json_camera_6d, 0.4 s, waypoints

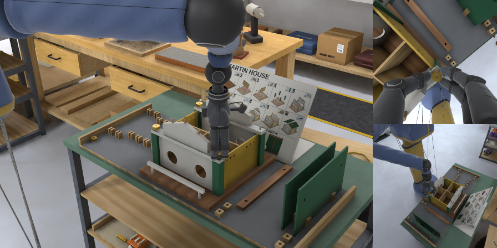R 101 82 1436, 4 88 48, 2 48 -88, 19, tips 0 -20 175, 15 21 177, -15 23 178. Base. Camera 968, -3 -87 -49
{"arm": {"position": [0.101, 0.082, 1.436], "rotation": [0.999, -0.043, 0.005, 0.025, 0.480, -0.877], "gripper": 0.019, "thumb": [0.000, -0.020, 0.175], "index": [0.015, 0.021, 0.177], "middle": [-0.015, 0.023, 0.178]}, "base": [0.000, 0.000, 0.000]}

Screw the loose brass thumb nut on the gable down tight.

{"arm": {"position": [0.099, 0.082, 1.436], "rotation": [0.972, -0.142, 0.188, 0.233, 0.462, -0.856], "gripper": 0.014, "thumb": [0.000, -0.016, 0.174], "index": [0.015, 0.018, 0.176], "middle": [-0.015, 0.017, 0.177]}, "base": [0.000, 0.000, 0.000]}
